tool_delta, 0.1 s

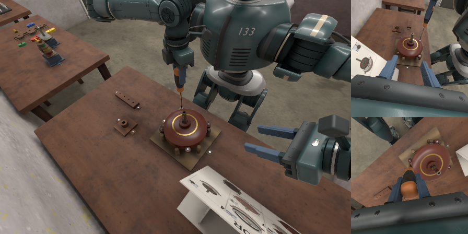R -16 377 425, -1 100 0, 45 0 -89, 29. L 162 351 171, -64 54 55, 68 7 73, 54. Base. Camera 623, -7 82 57, 100 8 0

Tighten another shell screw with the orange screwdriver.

R500501501499500438472 L500500500 B500500500
